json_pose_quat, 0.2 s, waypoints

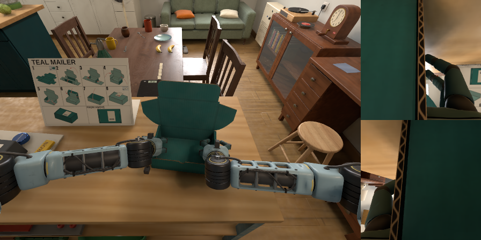R 497 -133 50, 78 -16 -61, 18 98 -3, 36, tips 19 -26 131, 19 26 131, -19 26 130, -19 -26 131. L 524 101 33, 68 -6 -73, 12 99 2, 15, tips 19 13 131, 19 -18 131, -19 -17 131, -19 15 131. Base. Head 0 47. Camera 130 0 594, 68 0 -73, 0 -100 0
{"right": {"position": [0.497, -0.133, 0.050], "rotation": [0.438, 0.072, 0.894, -0.054], "gripper": 0.036, "thumb": [0.019, -0.026, 0.131], "index": [0.019, 0.026, 0.131], "middle": [-0.019, 0.026, 0.130], "ring": [-0.019, -0.026, 0.131]}, "left": {"position": [0.524, 0.101, 0.033], "rotation": [0.366, 0.058, 0.929, -0.012], "gripper": 0.015, "thumb": [0.019, 0.013, 0.131], "index": [0.019, -0.018, 0.131], "middle": [-0.019, -0.017, 0.131], "ring": [-0.019, 0.015, 0.131]}, "base": [0.000, 0.000, 0.000], "head": [0.002, 0.819]}

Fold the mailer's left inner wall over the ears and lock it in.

{"right": {"position": [0.498, -0.134, 0.043], "index": [0.019, 0.027, 0.131]}, "left": {"position": [0.527, 0.101, 0.027], "rotation": [0.389, 0.054, 0.920, -0.006], "gripper": 0.013, "thumb": [0.019, 0.009, 0.131], "index": [0.019, -0.019, 0.131], "middle": [-0.019, -0.018, 0.131], "ring": [-0.019, 0.011, 0.131]}}
